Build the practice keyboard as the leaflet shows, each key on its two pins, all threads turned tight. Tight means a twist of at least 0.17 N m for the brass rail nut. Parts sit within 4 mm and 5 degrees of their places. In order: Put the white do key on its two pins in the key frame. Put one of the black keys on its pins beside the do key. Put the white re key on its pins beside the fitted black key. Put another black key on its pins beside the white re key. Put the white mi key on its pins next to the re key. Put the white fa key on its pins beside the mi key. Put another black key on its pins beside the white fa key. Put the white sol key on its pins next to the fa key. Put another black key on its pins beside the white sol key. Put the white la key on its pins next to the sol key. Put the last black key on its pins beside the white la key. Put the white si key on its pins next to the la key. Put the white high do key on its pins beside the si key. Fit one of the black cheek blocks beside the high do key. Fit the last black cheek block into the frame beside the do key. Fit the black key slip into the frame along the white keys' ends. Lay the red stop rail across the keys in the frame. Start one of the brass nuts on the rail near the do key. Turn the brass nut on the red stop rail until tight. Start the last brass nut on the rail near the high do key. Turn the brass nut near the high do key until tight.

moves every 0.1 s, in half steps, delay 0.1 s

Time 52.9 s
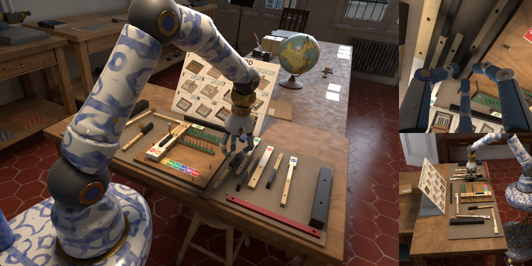C533 R532630425500600500414500550027t500479647i519511647m481510647e477524383

R499538501
R499532501
R499518501
R499506499
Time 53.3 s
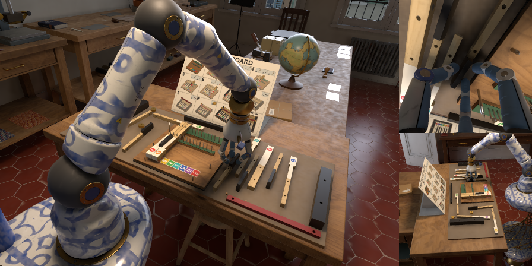C533 R532637425500600500414500551027t500479647i519511647m481510647e479526386

hold
hold
Rt500510500i496498500m504498500
Rt500511500
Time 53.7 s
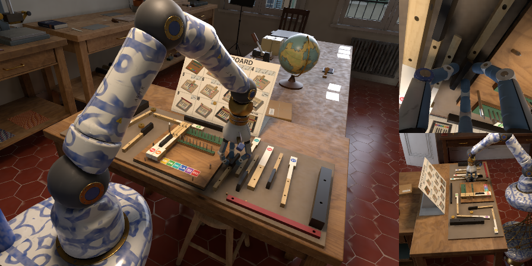C533 R532638425500600500414500551027t500479647i519511647m481510647e479527386

hold
Rt500508499
Rt500510497i498497499m503497498
Rt500513496i497496499m504495498
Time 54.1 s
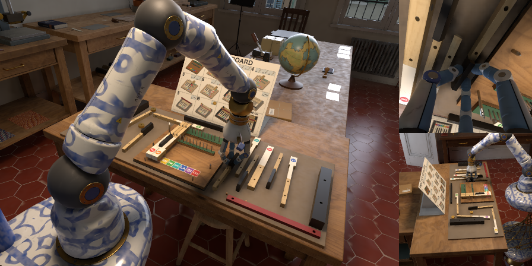C533 R532637425500600500414500551018t500487648i516510647m484511647e479527386

Rt500515494i496494499m505493497
Rt500515492i496492498m505490496
Rt500515491i495490497m505487495
hold
hold
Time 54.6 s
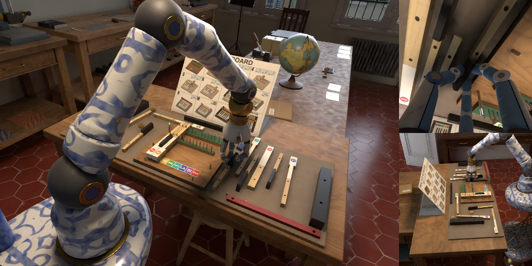C533 R532637425500600500414500551016t500490648i515511648m485512647e479527386

hold
R500482500
R500460500
R500430500
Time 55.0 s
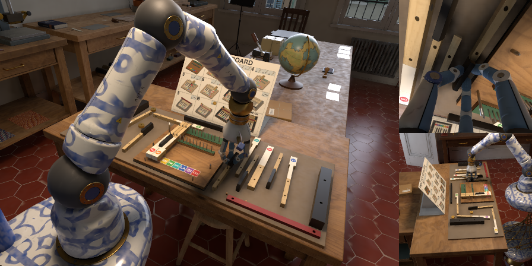C533 R532636425500600500414500551016t500489648i515510648m485511647e479526385

R496412501500506500500
R483426506500534500500
R465458510499562501500
R455484514499580501500
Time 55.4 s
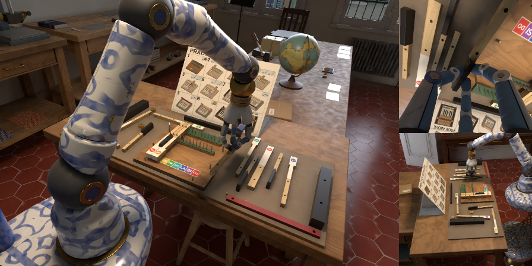C533 R530621425501600500420500560016t500489648i515510648m485510647e473521381

R449496517499590501500
R449498517499594501500
R448500515500594503500
R448500515500594503500e465494507
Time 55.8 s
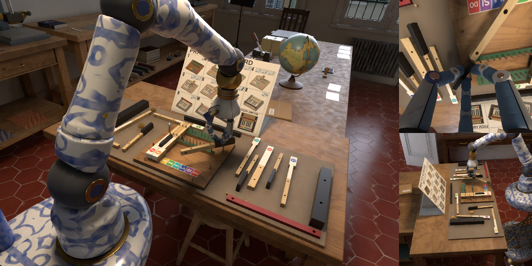C533 R520619429500600499471501596014t500489647i514510648m486510646e466519381

R448498515499594501500
R448500515499594501500
R448500515501594501500
R448500515501596501500
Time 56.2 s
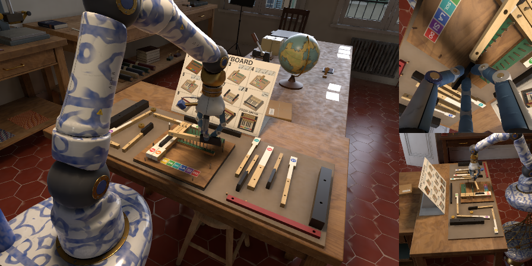C533 R509619432500600500539500592014t500489647i514510648m486510646e458517382

R448498515500594500500
R449498517500594500500
R448500515500594503500
R448500515500594503500
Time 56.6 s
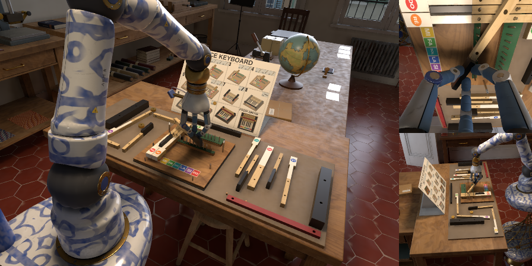C533 R498619436500600501590499544014t500489647i514510648m486510646e452516381

R448500515501594501500
R449500514500590500500
R455502514500580500500
R470510510500554500500
